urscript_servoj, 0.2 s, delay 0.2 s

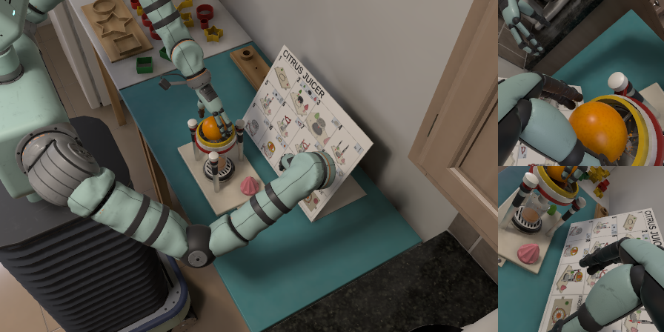R joints 36 38 11 84 124 -139 -6, 485 -339 1033, 0 0 -100, 28 96 0, 81, tips 12 -8 104, 18 86 105, 3 86 105. L joints 124 22 -129 102 17 1 108, 412 -77 1023, 1 0 -100, -29 96 0, 78, tips 13 6 104, 18 -85 105, 3 -85 105. Torso joints 331. Base. Camera 93 -875 1999, 28 52 -81, 88 -48 -1
servoj([0.6241, 0.6556, 0.1884, 1.4666, 2.1589, -2.4258, -0.1023]) # right
rq_move(0) # right
set_thumb([0.012, -0.008, 0.104]) # right
set_index([0.018, 0.086, 0.105]) # right
set_middle([0.003, 0.086, 0.105]) # right
servoj([2.1673, 0.3924, -2.2453, 1.7719, 0.2925, 0.0239, 1.8861]) # left
rq_move(7) # left
set_thumb([0.013, 0.006, 0.104]) # left
set_index([0.018, -0.085, 0.105]) # left
set_middle([0.003, -0.085, 0.105]) # left
set_torso([0.331])
set_base([0.000, 0.000, 0.0000])

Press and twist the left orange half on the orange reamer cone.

servoj([0.6245, 0.6547, 0.1888, 1.4655, 2.1578, -2.4258, -0.1032]) # right
set_index([0.018, 0.085, 0.105]) # right
servoj([2.2064, 0.4003, -2.2506, 1.7801, 0.3004, 0.0517, 1.8892]) # left
rq_move(8) # left
set_middle([0.003, -0.085, 0.106]) # left
